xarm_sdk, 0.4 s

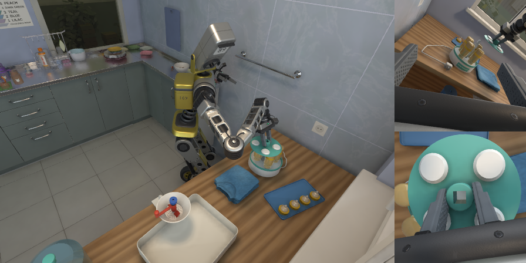R 384 -323 263, 27 -33 -91, -77 -64 0, 33. L 251 307 305, 62 -78 -7, -70 -60 40, 110. Base. Camera 13 -1167 988, 0 78 -62, 100 2 3
right.set_servo_cartesian([384.2, -322.9, 262.7, -180.0, -25.0, -50.6])
right.set_gripper_position(253)
left.set_servo_cartesian([250.8, 306.6, 305.4, 99.9, -66.2, 29.6])
left.set_gripper_position(850)
base.move(0.0, 0.0, 0.0)

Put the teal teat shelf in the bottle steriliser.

right.set_servo_cartesian([385.3, -321.0, 263.6, -180.1, -25.0, -50.5])
right.set_gripper_position(176)
left.set_servo_cartesian([250.6, 307.4, 305.3, 99.9, -66.1, 29.6])
base.move(5.1, 0.2, 9.4)
